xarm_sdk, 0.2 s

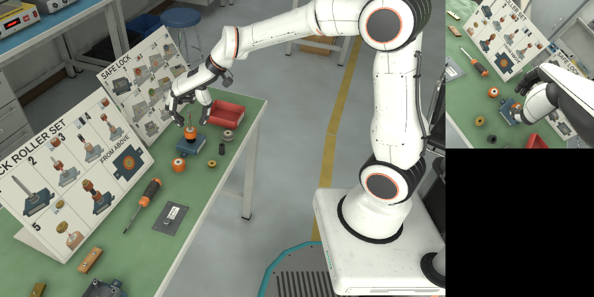R 562 -311 978, 0 0 -100, 100 -5 0, 46, tips 22 31 177, 34 98 178, 9 100 178, -14 57 94, -30 55 84. Camera 463 539 1654, 0 -73 -69, -100 0 0
arm.set_servo_cartesian([562.1, -311.3, 977.9, 179.8, 0.2, 87.0])
arm.set_gripper_position(286)
arm.move_thumb(21.5, 31.5, 176.7)
arm.move_index(33.8, 97.6, 177.8)
arm.move_middle(9.1, 99.8, 177.8)
arm.move_ring(-14.2, 57.2, 93.7)
arm.move_little(-30.5, 55.1, 84.3)

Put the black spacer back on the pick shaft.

arm.set_servo_cartesian([536.3, -285.0, 976.9, 180.1, 0.1, 82.6])
arm.set_gripper_position(247)
arm.move_thumb(21.5, 35.5, 176.7)
arm.move_index(33.9, 95.8, 177.8)
arm.move_middle(9.1, 96.5, 177.9)
arm.move_ring(-14.2, 57.4, 93.5)
arm.move_little(-29.9, 55.2, 84.1)
